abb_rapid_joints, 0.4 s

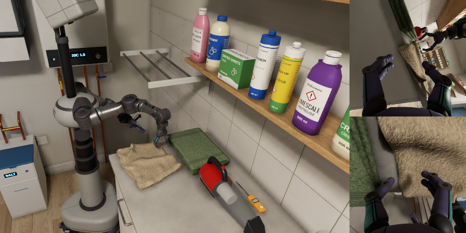R joints 103 -3 -89 73 77 -94 105, 351 -398 61, 0 0 -100, -100 -7 0, 42, tips 0 -27 96, 8 27 97, -8 26 97. L joints 50 9 103 101 7 22 14, 321 -176 23, 38 -92 -8, -43 -25 87, 45, tips 0 29 96, 8 -28 97, -8 -28 97. Torso joints 275. Camera -66 -1328 843, 40 76 -51, 90 -43 6
T_ROB_R: MoveAbsJ [103.4,-2.8,-89.3,73.1,77.0,-93.8,105.1], vmax, fine, tool0;
T_ROB_R: g_MoveTo 42.1;
T_ROB_R: Set_thumb [0.0,-26.9,96.2];
T_ROB_R: Set_index [7.6,26.5,96.9];
T_ROB_R: Set_middle [-7.6,26.5,96.8];
T_ROB_L: MoveAbsJ [50.4,9.2,103.5,101.0,7.5,22.0,13.9], vmax, fine, tool0;
T_ROB_L: g_MoveTo 45.3;
T_ROB_L: Set_thumb [0.0,28.9,96.1];
T_ROB_L: Set_index [7.6,-27.7,96.7];
T_ROB_L: Set_middle [-7.6,-27.7,97.0];
Set_torso [275.2];

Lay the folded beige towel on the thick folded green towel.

T_ROB_R: MoveAbsJ [104.3,8.9,-88.8,56.4,76.1,-95.0,106.8], vmax, fine, tool0;
T_ROB_R: g_MoveTo 43.9;
T_ROB_R: Set_thumb [0.0,-27.6,96.2];
T_ROB_R: Set_index [7.6,27.7,96.9];
T_ROB_R: Set_middle [-7.6,27.6,96.7];
T_ROB_L: MoveAbsJ [50.5,9.2,103.5,101.1,7.6,22.2,13.9], vmax, fine, tool0;
T_ROB_L: g_MoveTo 45.6;
T_ROB_L: Set_thumb [0.0,28.8,96.2];
T_ROB_L: Set_index [7.6,-27.6,96.7];
T_ROB_L: Set_middle [-7.6,-27.6,97.0];
Set_torso [274.2];
